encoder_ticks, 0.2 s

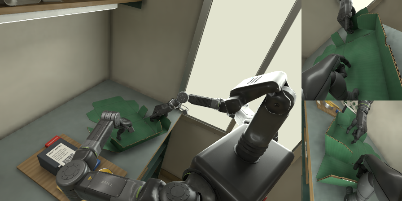R joints 65 51 -73 89 103 -47 -48, 513 -175 863, 10 14 -99, 34 93 16, 31, tips 14 15 107, 16 77 107, 6 44 74, -10 40 66, -21 40 59. L joints 68 32 -74 86 81 -54 -19, 521 52 863, 2 -1 -100, -41 91 -2, 42, tips 11 -10 119, 15 -90 122, 6 -44 75, -10 -40 66, -21 -39 60. Torso joints 289. Base. Camera -60 448 1621, 59 -56 -58, -60 -79 14
2787,2625,1215,3058,3223,1515,1506,31,14,15,107,16,77,107,6,44,74,-10,40,66,-21,40,59,2825,2414,1204,3027,2966,1433,1836,42,11,-10,119,15,-90,122,6,-44,75,-10,-40,66,-21,-39,60,289,0,0,2048

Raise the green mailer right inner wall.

2775,2621,1218,3055,3231,1524,1496,28,17,18,106,16,77,107,7,44,74,-10,40,67,-21,38,60,2818,2410,1197,3015,2967,1432,1828,47,12,-7,120,16,-94,122,6,-44,75,-10,-41,66,-21,-39,60,288,0,0,2048
